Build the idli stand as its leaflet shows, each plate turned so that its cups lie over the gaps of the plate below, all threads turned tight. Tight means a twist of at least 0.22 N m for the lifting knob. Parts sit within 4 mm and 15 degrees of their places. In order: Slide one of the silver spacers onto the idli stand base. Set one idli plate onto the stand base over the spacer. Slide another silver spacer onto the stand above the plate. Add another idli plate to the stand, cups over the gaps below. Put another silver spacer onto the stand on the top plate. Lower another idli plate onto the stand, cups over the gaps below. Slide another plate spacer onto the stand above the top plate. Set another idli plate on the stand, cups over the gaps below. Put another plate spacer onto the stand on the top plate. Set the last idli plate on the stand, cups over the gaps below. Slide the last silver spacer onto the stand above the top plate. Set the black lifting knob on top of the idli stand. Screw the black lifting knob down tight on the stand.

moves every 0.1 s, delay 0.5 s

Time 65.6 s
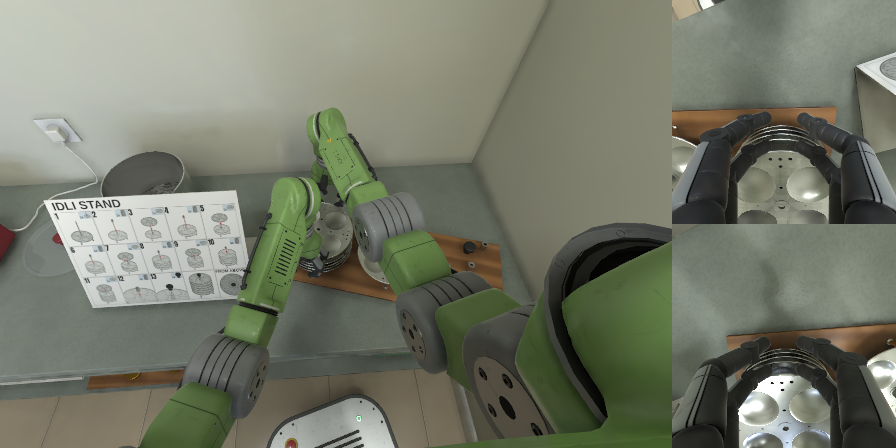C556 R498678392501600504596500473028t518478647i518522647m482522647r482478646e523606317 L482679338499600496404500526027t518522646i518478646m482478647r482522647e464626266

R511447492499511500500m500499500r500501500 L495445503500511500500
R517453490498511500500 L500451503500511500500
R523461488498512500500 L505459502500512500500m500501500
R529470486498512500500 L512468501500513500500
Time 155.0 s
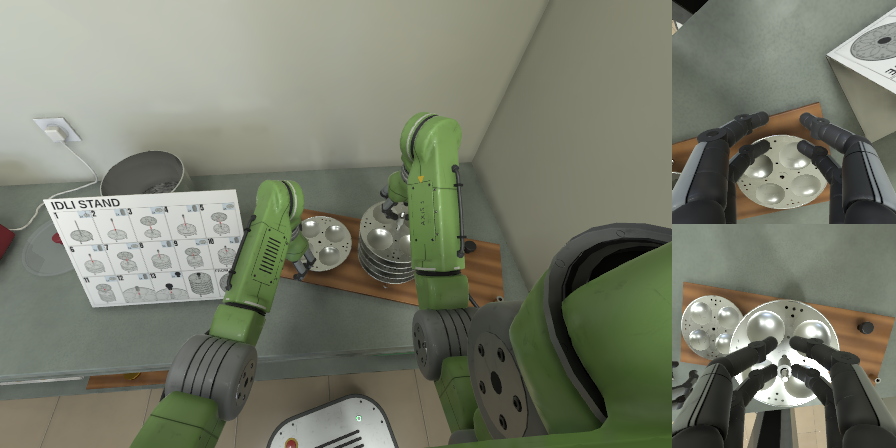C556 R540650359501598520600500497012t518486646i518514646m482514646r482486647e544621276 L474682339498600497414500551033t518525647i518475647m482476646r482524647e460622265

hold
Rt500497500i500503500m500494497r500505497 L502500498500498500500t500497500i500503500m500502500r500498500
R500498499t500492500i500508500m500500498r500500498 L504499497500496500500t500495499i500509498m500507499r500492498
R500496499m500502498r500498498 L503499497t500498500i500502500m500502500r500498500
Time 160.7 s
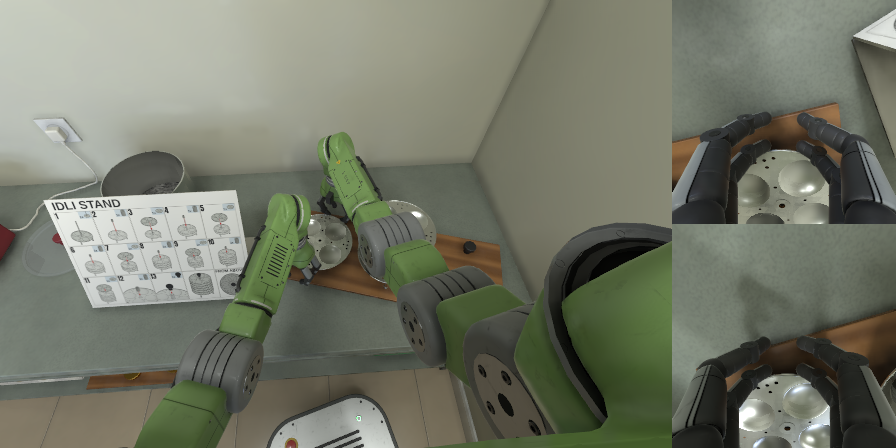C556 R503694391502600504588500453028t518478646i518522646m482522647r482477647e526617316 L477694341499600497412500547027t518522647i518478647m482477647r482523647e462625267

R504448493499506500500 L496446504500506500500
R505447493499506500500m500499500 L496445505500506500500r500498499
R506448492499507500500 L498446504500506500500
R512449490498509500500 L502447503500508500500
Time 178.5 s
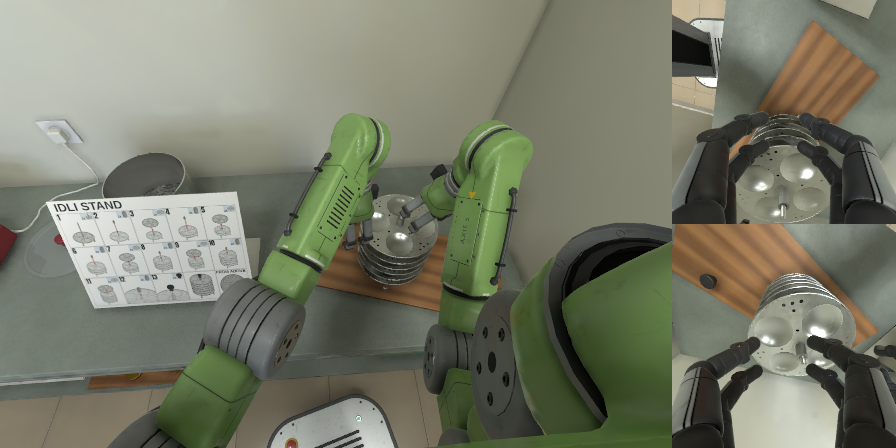C556 R555641350487595527408499460052t518466647i518534647m482534646r482466647e549625272 L509648343497600499466500594033t518525647i518475647m482475647r482524646e478600276

R533542504501515499500
R531544504501514499500
R529544504500513500500
R526544503501512500500
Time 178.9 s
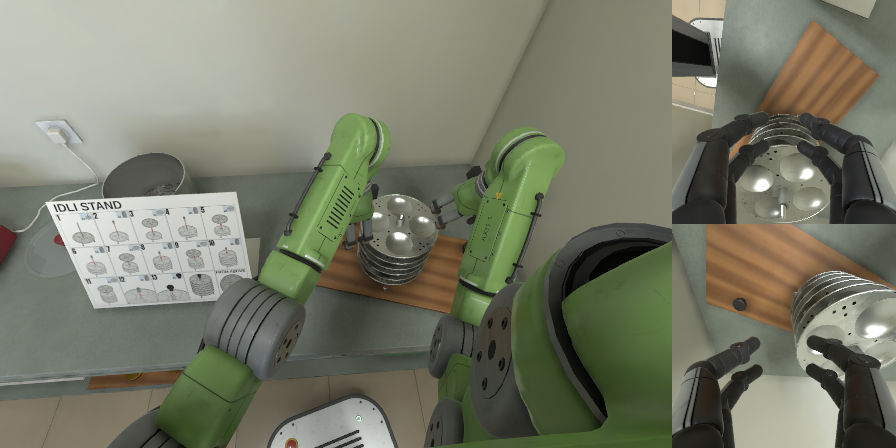C556 R573649353495596529401499486052t518466647i518534647m482534646r482466647e553632275 L509648343497600499466500594033t518525647i518475647m482475647r482524646e478600276

R522542502501511499500
R513536501501507499500
R506526500
R501514499
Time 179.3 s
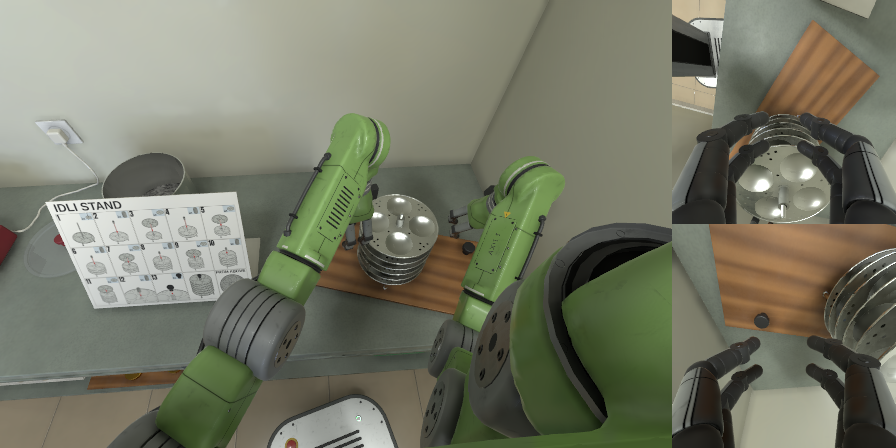C556 R587666356501596529400499506052t518466647i518534647m482534646r482466647e555639275 L509648343497600499466500594033t518525647i518475647m482475647r482524646e477600276

hold
hold
hold
hold
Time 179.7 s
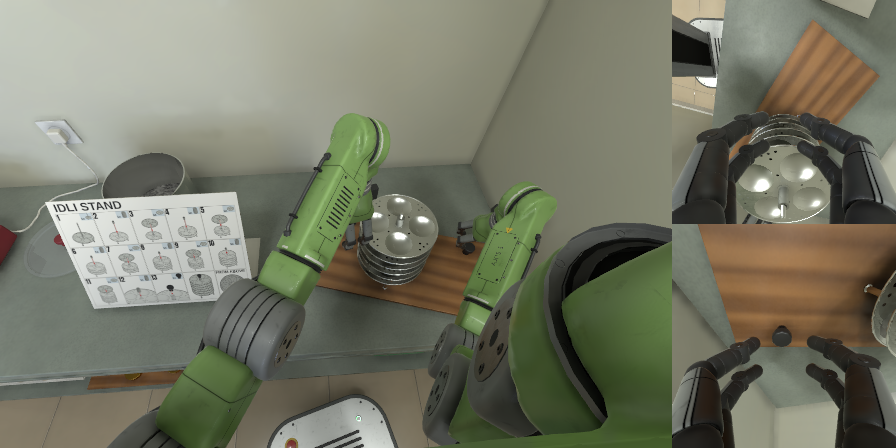C556 R595682357505596528402499519052t518466647i518534647m482534646r482466647e555642274 L509648343497600499466500594033t518525647i518475647m482475647r482524646e477600275

hold
R499499499
hold
hold
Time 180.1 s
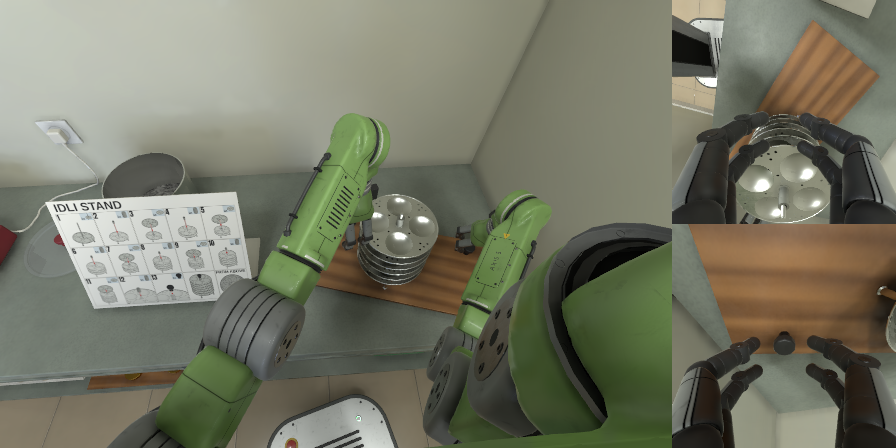C556 R595685357505596529402500519052t518466647i518534647m482534646r482466647e555642273 L509648343497600499466500594033t518525647i518475647m482475647r482524646e478600276

R499507499t500501500i500499500m500499500r500501500e500507501
R499515499t500504499i500493499m500494499r500507499
R498520499t500502500i500498500m500498500r500502500
R499518500t500502500i500496500m500497500r500503500
R499517499t500507499i500491498m500491499r500509498
R499513498t500502500i500497500m500498500r500503500
R499507498t500499501i500503501m500502501r500498501
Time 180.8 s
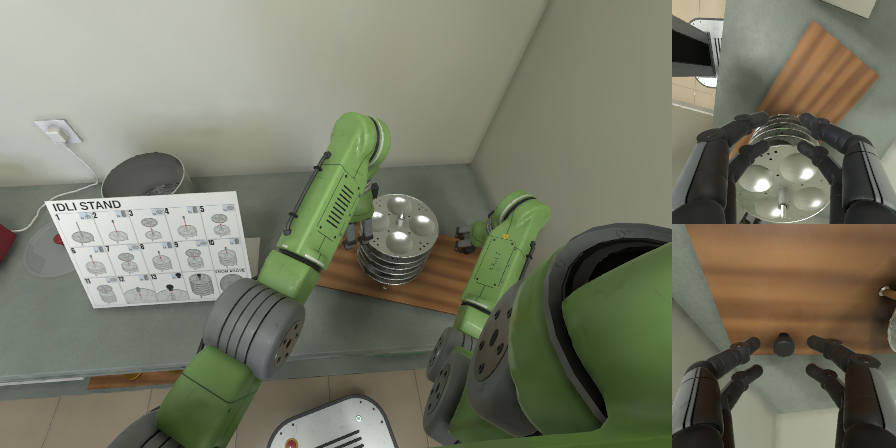C556 R595686357505596529402499519051t518467647i518533647m482533646r482466647e555642273 L509647343497600499466500594033t518525647i518475647m482475647r482524646e478599276

Ri500506501
Rt500498500
Rr500499500
Rt500504500i500497500m500497500r500504500
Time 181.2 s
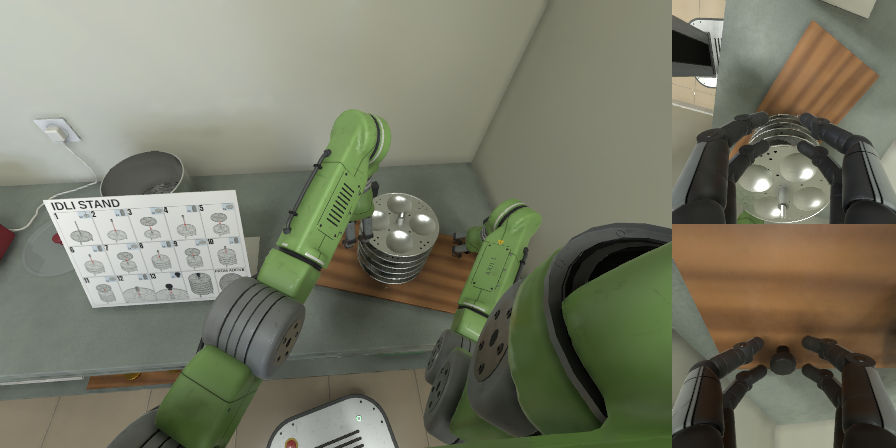C556 R595693357505596529402500519037t518472646i518526646m482527646r482474645e554643272 L509646343497600499466500594033t518525647i518475647m482475647r482524646e478599276

Rt500509500i500491500m500495500r500506500
Rt500507500i500490500m500495500
Rt500505500i500495500m500495500r500506500
Rt500503500i500496500m500495500r500506500
Rt500501500i500499500m500498500r500501500
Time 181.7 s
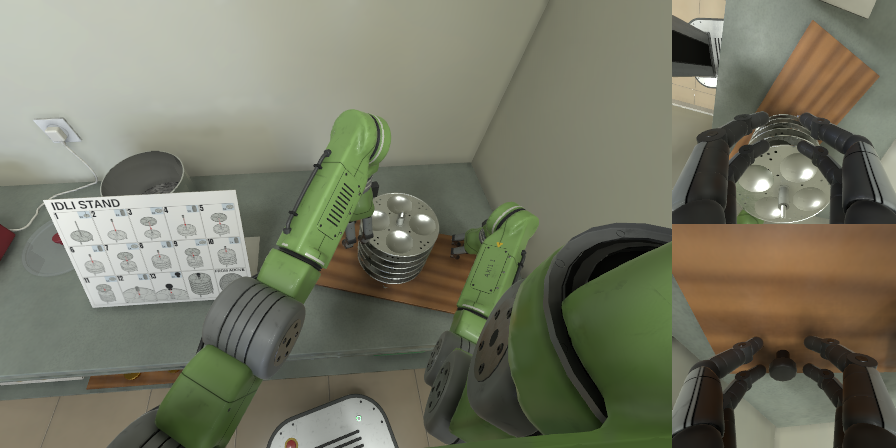C556 R595694357505596529402500519045t518470646i518530647m482530647r482470647e554644272 L509646343497600499466500594033t518525647i518475647m482475647r482524646e478599276

Rt500503499i500494498m500494498r500506498
Rt500507497i500489496m500489496r500511496
Rt500511496i500484494m500483494r500517494
Rt500508497i500488496
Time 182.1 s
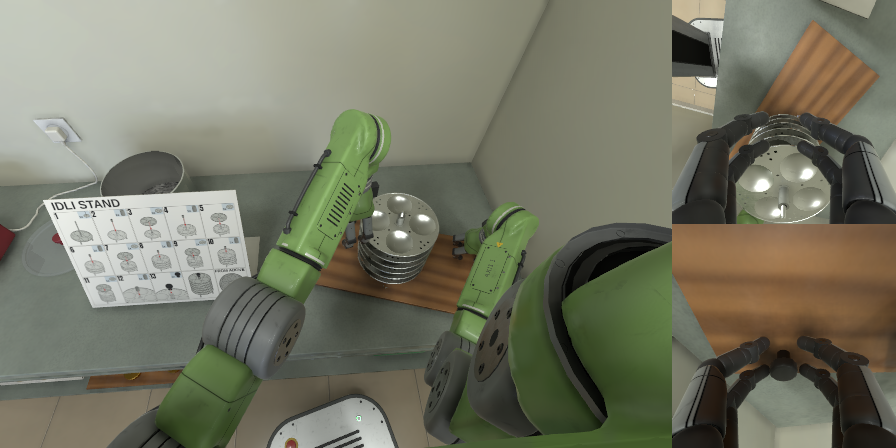C556 R595694357505596529402500519028t518478647i518522647m482525647r482477647e554644272 L509646343497600499466500594033t518525647i518475647m482475647r482524646e478599276

Ri500494498m500485495
Rt500491504i500513505m500498501r500501500
Rm500497501
R500497499r500502500
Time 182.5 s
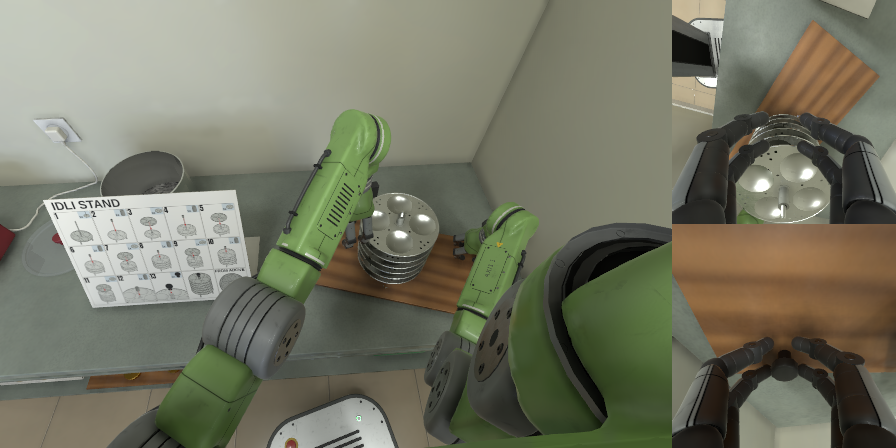C556 R595694357505596529402500519014t518484645i518514644m482522646r482478646e554644272 L509646343497600499466500594033t518525647i518475647m482475647r482524646e478599276

R500486499m500495499r500503500
R500472501m500495499r500504500
R498458507m500494499
R497450514500499500500r500505499
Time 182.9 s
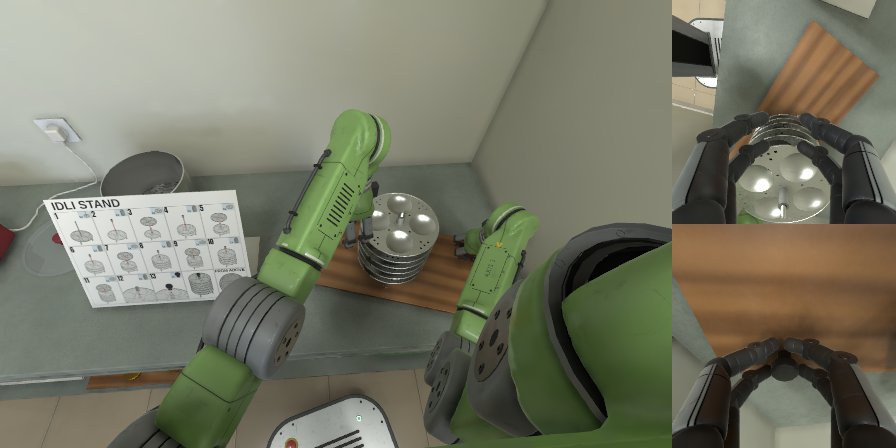C556 R595694357505596529402500519011t518485645i518512644m482523647r482478647e554644272 L509646343497600499466500594033t518525647i518475647m482475647r482524646e478599276

R497446521500498500500m500494499r500506499
R497446526500497500500m500494498r500507498
R496447528499497500500
R496447528499497500500m500493498r500508498
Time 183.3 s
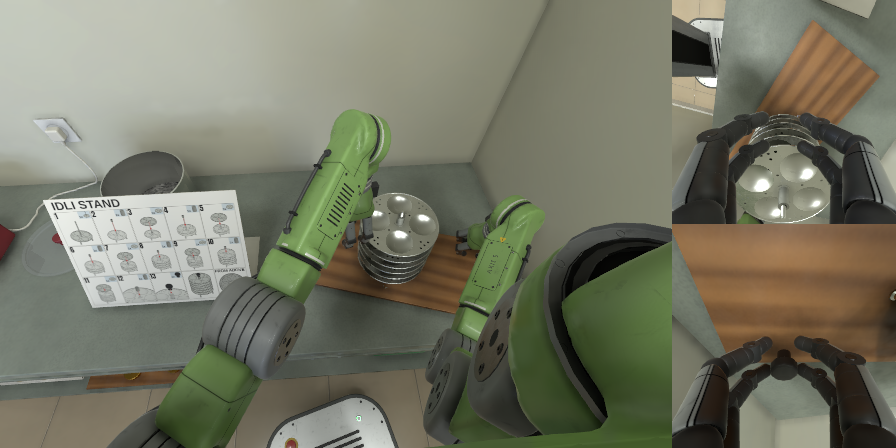C556 R595687357505595529402500519024t518480647i518519646m482522647r482477648e554643272 L509646343497600499466500594033t518525647i518475647m482475647r482524646e477599276

R495448527500497500500m500493498
R493448526500497500500r500508497
R485450524500495500500m500492497r500509497
R476453522500494500500
